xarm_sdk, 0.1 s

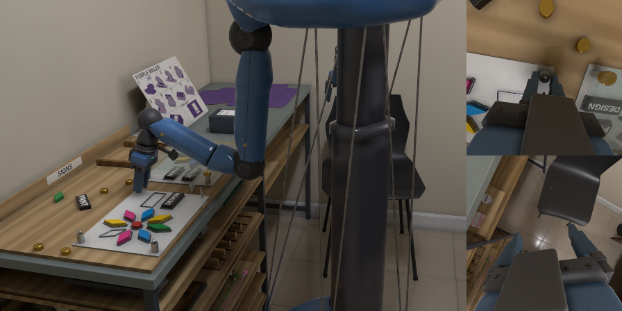R 441 -469 971, 41 -28 -87, -29 -94 17, 94. L 376 450 860, 21 16 -97, 61 -79 0, 26. Base. Camera -1111 1067 1533, 79 -51 -35, -56 -83 -5
right.set_servo_cartesian([441.2, -468.9, 971.1, 169.2, -28.0, -12.1])
right.set_gripper_position(850)
left.set_servo_cartesian([376.5, 449.7, 859.9, -180.0, -15.2, 37.5])
left.set_gripper_position(234)
base.move(0.0, 0.0, 0.0)

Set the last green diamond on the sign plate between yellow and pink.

right.set_servo_cartesian([441.3, -468.5, 971.2, 169.2, -28.0, -12.1])
left.set_servo_cartesian([376.6, 449.8, 868.9, -180.0, -15.2, 37.5])
left.set_gripper_position(288)
base.move(0.1, 0.0, 0.0)
